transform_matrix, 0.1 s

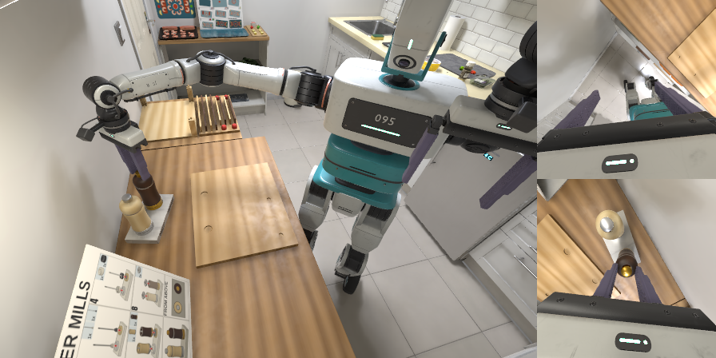R 464 -617 177, 0 -1 -100, -6 -100 1, 41. L 345 140 382, 0 0 -100, 0 -100 0, 128. Base. Camera 790 -38 719, -64 -28 -71, -44 90 4
right matrix: 0.998 -0.059 -0.003 0.464 -0.059 -0.998 -0.005 -0.617 -0.003 0.005 -1.000 0.177; gripper: 0.041
left matrix: 1.000 0.000 0.000 0.345 0.000 -1.000 0.000 0.140 0.000 0.000 -1.000 0.382; gripper: 0.128
base: 0.000 0.000 0.000

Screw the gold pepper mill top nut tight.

right matrix: 0.992 0.124 -0.002 0.464 0.124 -0.992 -0.006 -0.617 -0.003 0.005 -1.000 0.187
